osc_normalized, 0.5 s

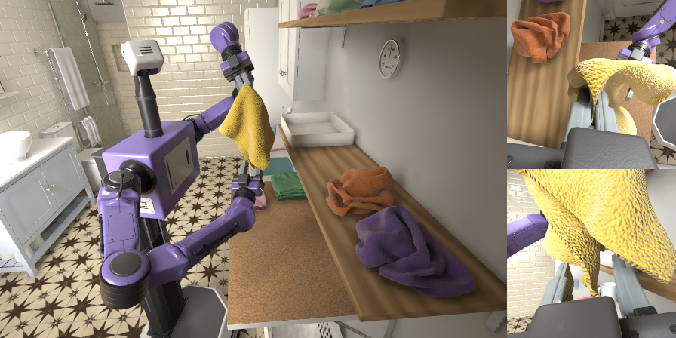R 408 -7 1244, 4 91 42, 98 -12 16, 46. L 392 32 1470, 45 -46 -77, -89 -19 -41, 8. Base. Camera 573 -786 1647, -18 86 -47, 98 19 -3

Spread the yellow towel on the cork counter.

[0.000, 0.000, 0.000, 0.000, 0.000, 0.000, 0.39, 0.000, 0.000, 0.000, 0.000, 0.000, 0.000, 0.89, 0.000, 0.000, 0.000]
